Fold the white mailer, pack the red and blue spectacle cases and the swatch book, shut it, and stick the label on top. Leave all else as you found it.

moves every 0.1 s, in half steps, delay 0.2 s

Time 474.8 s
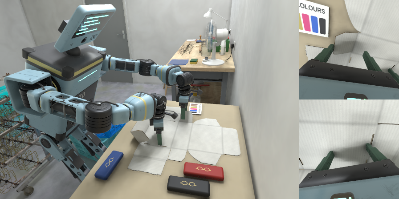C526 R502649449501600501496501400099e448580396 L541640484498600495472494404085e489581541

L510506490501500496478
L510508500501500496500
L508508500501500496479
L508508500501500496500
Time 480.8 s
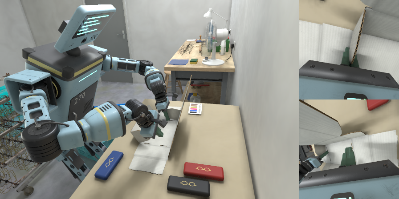C526 R503625417538582543477553419000e414577358 L517651489523597492471499404002e486589568

R497552451531486509500
R516552462529486510500
R542540478522486507500
R563524490515490505500
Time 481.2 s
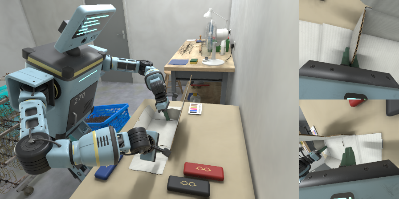C526 R502636406527572564479569431000e411587359 L517651489524597492471499404002e486589568

R563514523509494504500
R550508560e556502547
R521504565497504497500e512496510
R483504551496510491500
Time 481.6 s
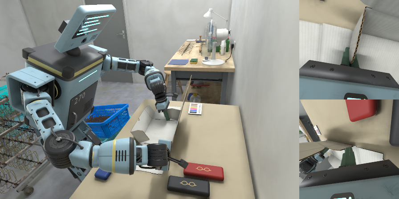C526 R513639409522567571480574436000e425591370 L517651490523597493472499404002e486589568

R458512542491514488500
R456516541483516487500
R463520543477516489500
R469516546473516490500
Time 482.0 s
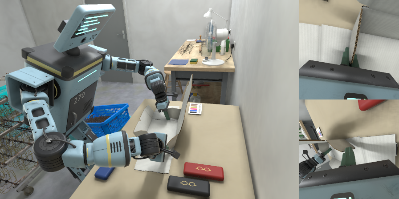C526 R507638416535569563480571433000e414589361 L517651490524597493473500404003e486589568

R478512548470514492500
R487508550467510497500e528464508
R497504550465506500500e548466522
R505502550464504502500
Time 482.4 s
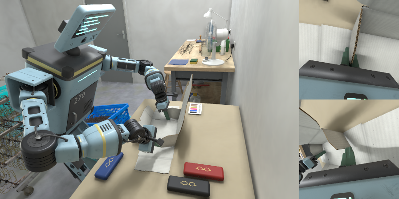C526 R501639425545579542476556421000e414582359 L517651490524597493473500404003e486589568

R513500548464504502500
R523500548466504502500
R533500546467504499500
R544500541468504495500
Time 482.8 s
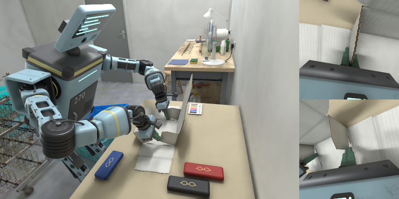C526 R503639436544588519473533410000e428578369 L517651490524597493473500404003e486589568

R550500532474504492500
R543500519486502493500e534492544
R530502506497502495500
R516502500
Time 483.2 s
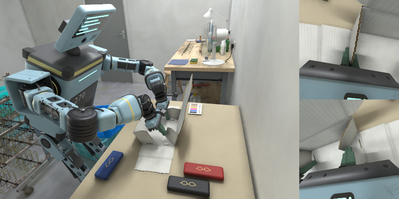C526 R512639443548587501471517406000e440576382 L517651490524597493473500404003e486589568

R506504499500500500500
hold
hold
R469482509503498505500
R438460516504492509500
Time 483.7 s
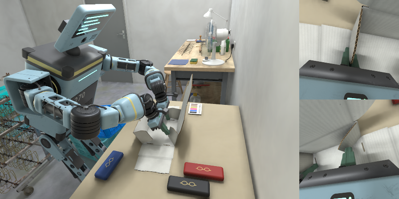C526 R513639443549587501471517406000e441576383 L517651490524597493473500404003e486589568

R443450503501482506500
R462452486498472500500e468464456
R474452475499466496500e460464452
R475456469499464496510
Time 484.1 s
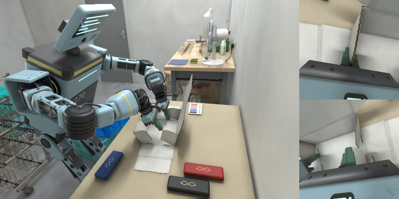C526 R503631445546588506480517404000e436570375 L517651490524597493473499404003e486589568

R473466463499464496509
R472478457499464494518
R471490451499464494500
R467496446499464496520
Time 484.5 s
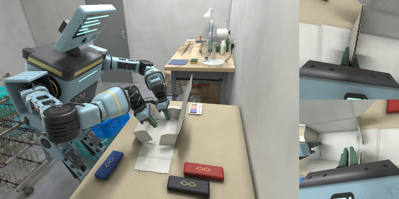C526 R497622438547587518507516402008e424566364 L517651490524597493473500404003e486589568

R467500444499466496500
R467502444499466496510e430498462
R469506445499464494500e434498470
R467508446499464494512
